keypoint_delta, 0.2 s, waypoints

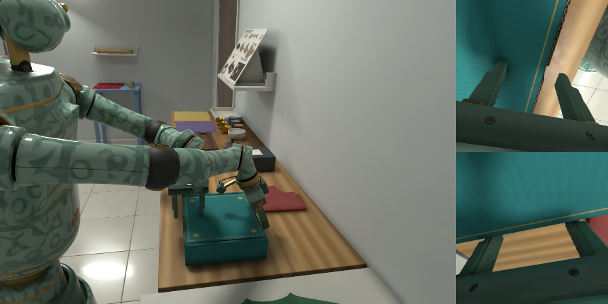R 124 518 781, 37 93 5, -17 1 99, 80. L -95 495 751, 1 100 1, -98 1 -17, 63. Base. Camera 572, 2 37 93, 100 -4 0

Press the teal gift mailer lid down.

R501500499499501501499500501 L501502500503500501494501499 B500500500
